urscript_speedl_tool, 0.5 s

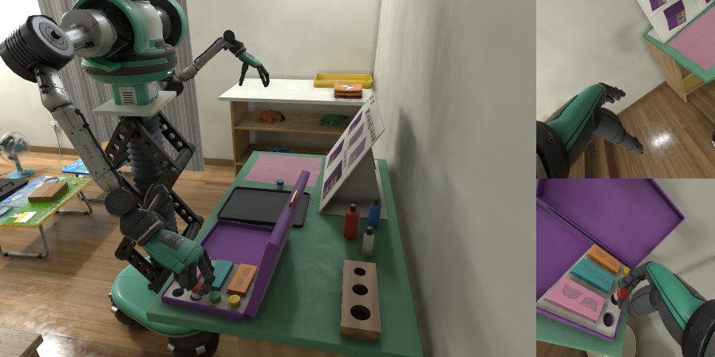R -157 513 552, 11 99 -3, 95 -11 -29, 15, tips 15 32 124, 24 64 125, 5 62 124, -10 43 56, -22 42 51. L -73 333 1627, 0 100 1, -97 -1 24, 96, tips 15 12 123, 21 -106 124, 4 -106 125, -13 -107 122, -28 -104 102. Base. Camera 1358, -1 45 90, 100 2 0

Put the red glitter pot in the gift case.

speedl(in_tool([0.002, -0.010, 0.013, 0.01, 0.02, 0.00]), a=5) # right
rq_move(254) # right
set_thumb([0.000, 0.000, 0.000]) # right
set_index([0.000, 0.000, 0.000]) # right
set_middle([0.000, 0.000, 0.000]) # right
set_ring([0.000, 0.000, 0.000]) # right
set_little([0.000, 0.000, 0.000]) # right
speedl(in_tool([0.000, 0.000, 0.000, 0.00, 0.00, 0.00]), a=5) # left
rq_move(0) # left
set_thumb([0.000, 0.000, 0.000]) # left
set_index([0.000, 0.000, 0.000]) # left
set_middle([0.000, 0.000, 0.000]) # left
set_ring([0.000, 0.000, 0.000]) # left
set_little([0.000, 0.000, 0.000]) # left
set_base([0.000, 0.000, 0.000])
